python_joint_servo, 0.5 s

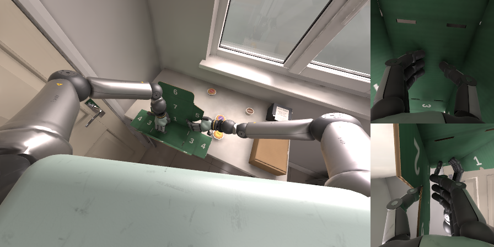R joints 65 36 -124 91 20 12 -22, 496 25 88, 24 90 -37, -95 29 10, 17, tips 0 -28 145, 23 4 147, 0 6 147, -23 4 147. L joints 74 33 -110 91 -63 -13 -51, 476 189 20, -2 1 -100, 95 -31 -3, 29, tips 0 23 144, 23 -23 146, 0 -23 147, -23 -23 147. Torso joints 895. Base. Head 7 61. Camera 117 7 754, 48 6 -88, 12 -99 0
right.servo_j([1.130, 0.631, -2.162, 1.588, 0.350, 0.217, -0.390])
right.gripper.move(0.017)
right.move_thumb(0.000, -0.028, 0.145)
right.move_index(0.023, 0.004, 0.147)
right.move_middle(0.000, 0.006, 0.147)
right.move_ring(-0.023, 0.004, 0.147)
left.servo_j([1.292, 0.584, -1.911, 1.592, -1.100, -0.229, -0.896])
left.gripper.move(0.029)
left.move_thumb(0.000, 0.023, 0.144)
left.move_index(0.023, -0.023, 0.146)
left.move_middle(0.000, -0.023, 0.147)
left.move_ring(-0.023, -0.023, 0.147)
torso.move(0.895)
base.move(0.000, 0.000, 0.000)
head.move(0.117, 1.066)

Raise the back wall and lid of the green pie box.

right.servo_j([1.129, 0.629, -2.160, 1.586, 0.347, 0.217, -0.383])
right.gripper.move(0.000)
right.move_thumb(0.000, 0.005, 0.131)
right.move_index(0.023, -0.013, 0.138)
right.move_middle(0.000, -0.008, 0.139)
right.move_ring(-0.023, -0.013, 0.138)
left.servo_j([1.278, 0.564, -1.919, 1.555, -1.099, -0.211, -0.910])
left.gripper.move(0.043)
left.move_thumb(0.000, 0.037, 0.148)
left.move_index(0.023, -0.023, 0.147)
left.move_middle(0.000, -0.024, 0.147)
torso.move(0.894)
